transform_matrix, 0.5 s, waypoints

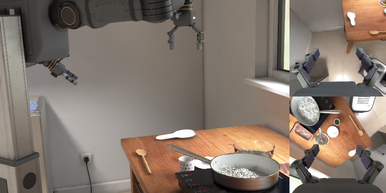R 412 -449 505, 0 0 -100, 0 100 0, 106. L 570 282 317, 56 -52 -65, -73 -68 -9, 106. Camera -941 -1147 632, 82 54 -20, 54 -84 -5
right matrix: -1.000 0.000 -0.001 0.412 0.000 1.000 0.001 -0.449 0.001 0.001 -1.000 0.505; gripper: 0.106
left matrix: 0.392 -0.730 0.560 0.570 -0.520 -0.677 -0.520 0.282 0.759 -0.088 -0.645 0.317; gripper: 0.106

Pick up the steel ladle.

right matrix: -0.935 0.019 0.354 0.521 -0.135 0.904 -0.405 -0.545 -0.328 -0.427 -0.843 0.379
left matrix: 0.391 -0.730 0.560 0.570 -0.520 -0.677 -0.520 0.282 0.760 -0.088 -0.644 0.318
